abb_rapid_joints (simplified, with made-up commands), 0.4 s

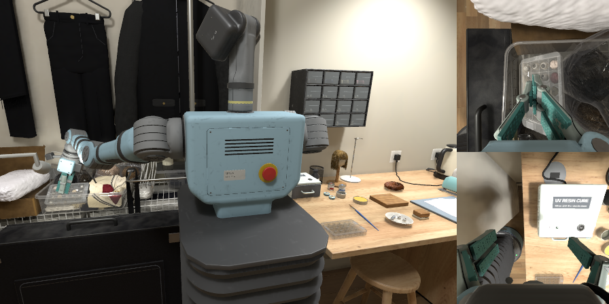R joints 68 22 46 9 -115 -16, 521 -388 406, 0 0 -100, 0 -100 0, 120. L joints 60 39 37 3 -87 -123, 473 608 359, 8 36 -93, 100 -4 7, 0. Torso joints 280. Camera -573 168 755, 94 -22 -24, -22 -97 1
T_ROB_R: MoveAbsJ [67.8,21.5,46.0,8.8,-115.0,-16.3], v10, fine, tool0;
T_ROB_R: g_MoveTo 119.9;
T_ROB_L: MoveAbsJ [60.4,38.5,36.6,2.5,-86.9,-123.4], v10, fine, tool0;
T_ROB_L: g_MoveTo 0.0;
Set_torso [279.6];

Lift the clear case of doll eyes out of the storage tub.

T_ROB_R: MoveAbsJ [67.9,21.5,45.8,8.7,-114.9,-16.3], v10, fine, tool0;
T_ROB_L: MoveAbsJ [64.0,37.5,30.7,0.1,-83.9,-123.9], v60, fine, tool0;
